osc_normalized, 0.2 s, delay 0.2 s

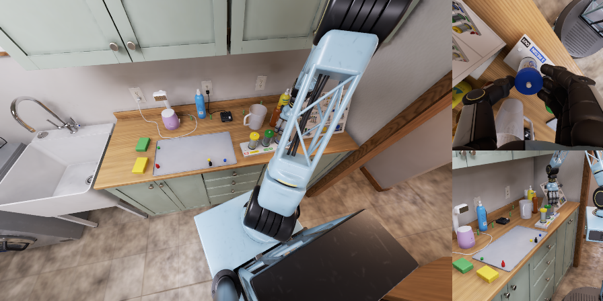R 455 -427 1046, 0 0 -100, -49 87 0, 52, tips 0 -37 176, 30 33 178, 0 38 179, -30 33 178. Camera 6 173 1733, 53 -24 -81, -41 -91 0

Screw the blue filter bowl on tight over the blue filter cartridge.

[-0.003, -0.006, 0.002, 0.001, 0.001, -0.194, 0.53, 0.000, 0.029, -0.008, 0.000, -0.021, -0.001, 0.000, -0.020, -0.003, 0.000, -0.020, -0.001]
